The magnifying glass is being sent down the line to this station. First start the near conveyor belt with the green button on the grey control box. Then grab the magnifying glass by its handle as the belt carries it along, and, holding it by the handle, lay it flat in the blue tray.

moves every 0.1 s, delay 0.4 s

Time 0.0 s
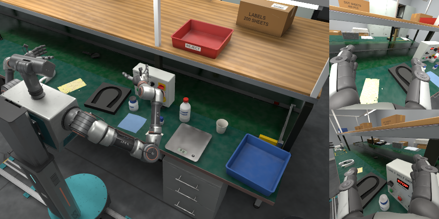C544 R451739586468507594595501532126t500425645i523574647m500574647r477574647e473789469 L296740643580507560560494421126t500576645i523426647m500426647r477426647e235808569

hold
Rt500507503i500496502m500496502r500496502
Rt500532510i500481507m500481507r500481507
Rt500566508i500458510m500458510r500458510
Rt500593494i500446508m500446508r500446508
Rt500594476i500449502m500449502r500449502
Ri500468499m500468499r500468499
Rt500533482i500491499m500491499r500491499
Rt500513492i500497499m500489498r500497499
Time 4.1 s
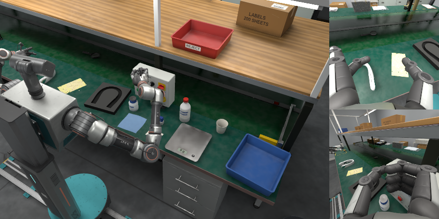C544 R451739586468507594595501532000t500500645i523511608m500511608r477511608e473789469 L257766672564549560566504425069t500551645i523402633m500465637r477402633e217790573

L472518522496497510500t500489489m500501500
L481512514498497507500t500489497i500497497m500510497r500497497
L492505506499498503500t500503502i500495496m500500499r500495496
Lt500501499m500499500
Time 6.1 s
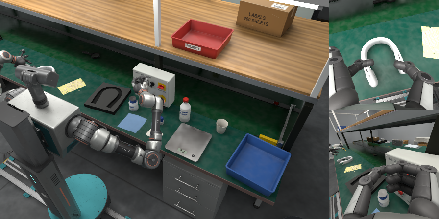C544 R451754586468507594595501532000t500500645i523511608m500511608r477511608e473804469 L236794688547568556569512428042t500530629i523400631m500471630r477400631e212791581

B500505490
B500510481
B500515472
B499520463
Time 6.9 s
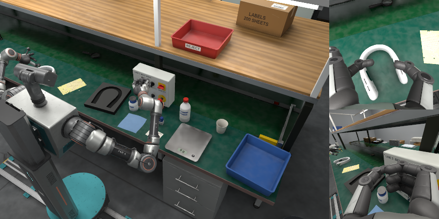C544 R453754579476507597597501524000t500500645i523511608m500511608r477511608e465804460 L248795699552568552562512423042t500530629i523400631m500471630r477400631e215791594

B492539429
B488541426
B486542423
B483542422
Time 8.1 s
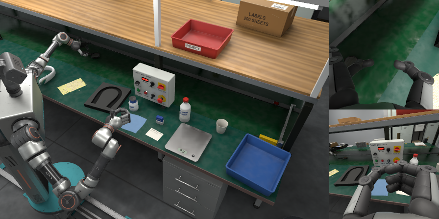C544 R433754511540507591591501460000t500500645i523511608m500511608r477511608e369804409 L344795731572568509502512401042t500530629i523400631m500471630r477400631e254791668

B484513459
B487510467
B490507476
B494504486
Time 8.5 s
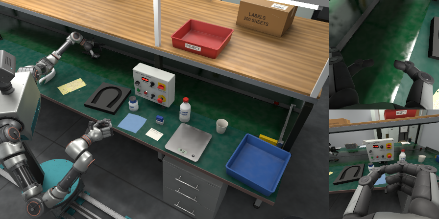C544 R416754491556507583583501444000t500500645i523511608m500511608r477511608e336804402 L368795723573568496484512402042t500530629i523400631m500471630r477400631e268791678

hold
hold
hold
hold
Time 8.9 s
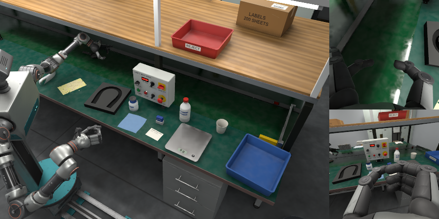C544 R408754482562507578578501438000t500500645i523511608m500511608r477511608e321804400 L378794718573568491477512403042t500530629i523400631m500471630r477400631e275791680

hold
hold
hold
R503504511499500501500 L501502504501500501500
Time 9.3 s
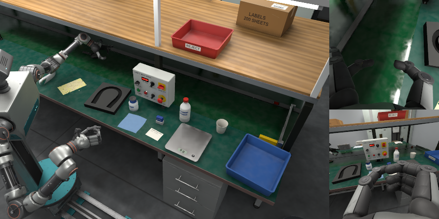C544 R409754482562507578578501438000t500500645i523511608m500511608r477511608e321804400 L378795718573568491477512403042t500530629i523400631m500471630r477400631e275791680

R505508523498499501500 L501504508501500502500
R508511534497499502500 L502505510501499503500
R510514541496499503500 L502506510502499503500
R511515545496499503500 L502507512502500503500
R511516547496499503500 L503508514502500504500
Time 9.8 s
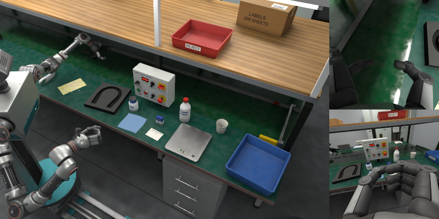C544 R409755485562508578578501438000t500500645i523511608m500511608r477511608e324804402 L378795719572569491477512404042t500530629i523400631m500471630r477400631e275790681

R511516548496499503500e528505533 L504508515503499504500
R511516549495499503500e527505536 L503508516503499504500
R512516549495499503500e527502537 L503509517503499504500
R511517549496499503500 L504509519503499504500
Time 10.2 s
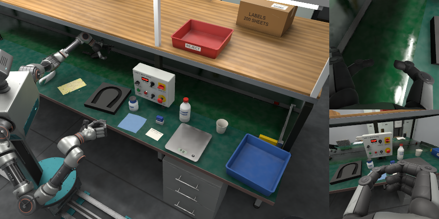C544 R414762504560515579580501439000t500500645i523511608m500511608r477511608e336804412 L379798724569573493476513404042t500530629i523400631m500471630r477400631e278786683

R511517548496499503500 L504510519503499505500
R512516548495499503500 L504509519504499505500
R512516548495500503500 L504509517503499505500
R511517548496500503500e516498542 L503509516503499504500
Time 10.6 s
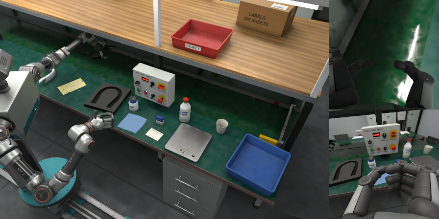C544 R419769526558523579581500441000t500500645i523511608m500511608r477511608e348806428 L381802732564577497477516404042t500530629i523400631m500471630r477400631e282781685

R511517549496499503500e514497542 L503508516503499504500
R512516549496499503500e513494542 L503508515503499504500
R512517548496499503500e511492542 L502506512
R511516546496499502500e509492540 L502505510501500501500
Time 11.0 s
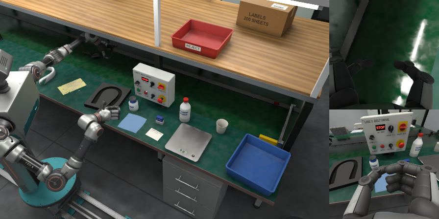C544 R424776547555530578581500442000t500500645i523511608m500511608r477511608e356805445 L382806740557582501476518405042t500530629i523400631m500471630r477400631e288775686

R509513539498500501500 L502505509501500501500
R507511530 L502504508
R504506516 L501502504
R501502505
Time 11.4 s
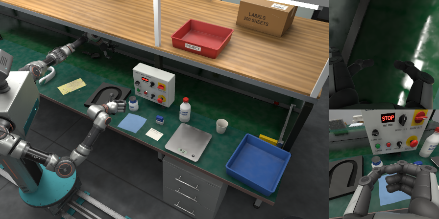C544 R429784569552538577583500444000t500500645i523511608m500511608r477511608e361801464 L383810746554584504476520405042t500530629i523400631m500471630r477400631e294773686

R500500500500500500500
hold
R502501501
R506505509
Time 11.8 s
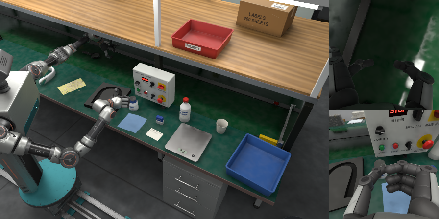C544 R431788580552539576583500444000t500500645i523511608m500511608r477511608e362800471 L384811749553585505476521405042t500530629i523400631m500471630r477400631e297773685

R511509520
R516512530
R520513536
R520511537
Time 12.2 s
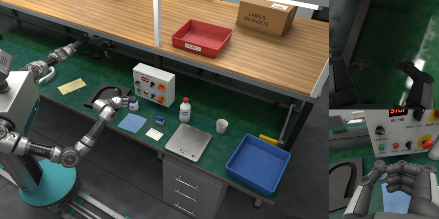C544 R432788581552539576583500444000t500500645i523511608m500511608r477511608e362800472 L384811748553585505476521405042t500530629i523400631m500471631r477400631e297773685

R517508533
R514504525
R511501519
R508500514
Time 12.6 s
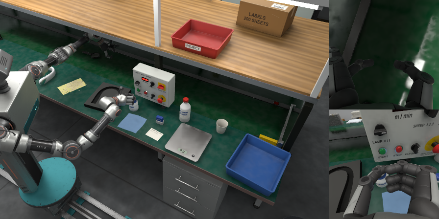C544 R439793594551539576583500444000t500500645i523511608m500511608r477511608e364794486 L384811749553585505476521405042t500530629i523400631m500471630r477400631e296773685

R506500510
R505500508
R505500508
R506500507t500498501
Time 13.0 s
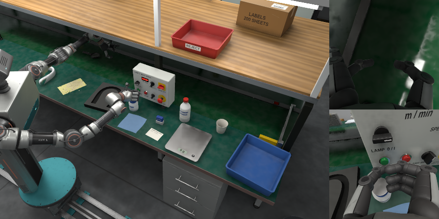C544 R445795605551539576583500444000t500500645i523511608m500511608r477511608e364787497 L384811748553585505476521405042t500530629i523400631m500471631r477400631e296773685

R504500504t500496503
R499500496t500495503e499507494
R493500486t500494504e499517483
R485497475t500494504
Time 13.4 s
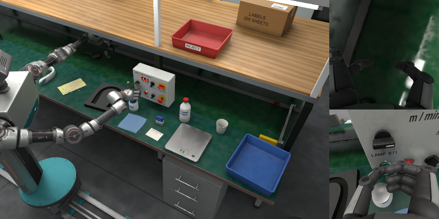C544 R446795607552539576583500444000t500504642i523511608m500511608r477511608e364785500 L383810748553584505476521405042t500530629i523400631m500471630r477400631e297773685

R480492465t500497502
R481488457501500499500t500500501
R485486453503500498500t500501499
R486484452504500498500e494519456
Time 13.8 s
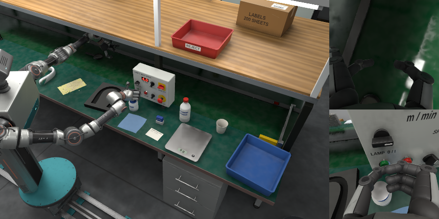C544 R444795603552539576583500444000t500500645i523511608m500511608r477511608e363791492 L384812749553585505476521405042t500530629i523400631m500471631r477400631e296773685

R486484452503500498500t500501499e492517458
R486484452503501498500
R486484452504501498500
R487484451504500498500
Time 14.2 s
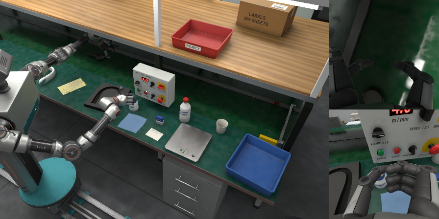C544 R437789584554535577582500443000t500499646i523511608m500511608r477511608e362800472 L384811748553584505476521405042t500530629i523400631m500471631r477400631e297773685

R487484451504500498500
R487483452504501497500e486506461
R486484452503501497500e484506462
R486484452503500498500e483503460
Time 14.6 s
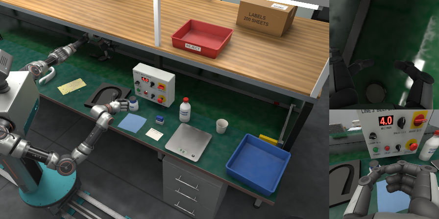C544 R431782563556529577581500441000t500500645i523511608m500511608r477511608e358805453 L384811748553584505476521405042t500530629i523400631m500471631r477400631e297773685

R486484452504500498500
R486484451504501497500
R487483451504501497500
R487484452504500498500
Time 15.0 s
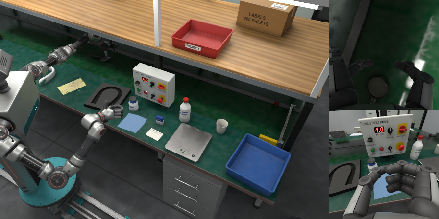C544 R425775542558523578580500440000t500500645i523511608m500511608r477511608e351807436 L384811748553584505476521405042t500530629i523400631m500471630r477400631e297773685

R486484452504500498500e474496465
R486484452503501497500e472496467
R486483452503501497500
R486483452504501498500
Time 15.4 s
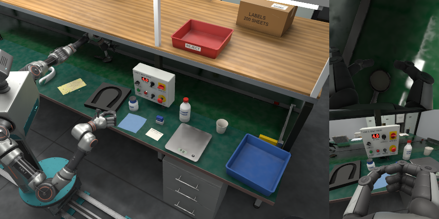C544 R419767520560516578579500439000t500500645i523511608m500511608r477511608e342806419 L384811748553584505476521405042t500530629i523400631m500471631r477400631e297773685

R487484453504501498500
R488486458
R490488466
R495493481
